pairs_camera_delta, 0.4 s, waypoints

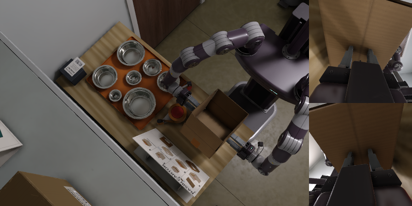R 233 31 1705, 71 66 -25, -20 53 82, 45. L 409 190 1644, -72 -64 27, 18 -55 -82, 45. Base. Camera 2649, -7 -30 -95

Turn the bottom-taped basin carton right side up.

R: position x=+10 y=+13 z=+27 rotation rx=+10.7 ry=+11.4 rz=-5.1 grip=-1 | L: position x=-3 y=+4 z=+30 rotation rx=+12.3 ry=+10.1 rz=-4.0 grip=-1 | base forward=+0 left=+0 turn_left=+0.0
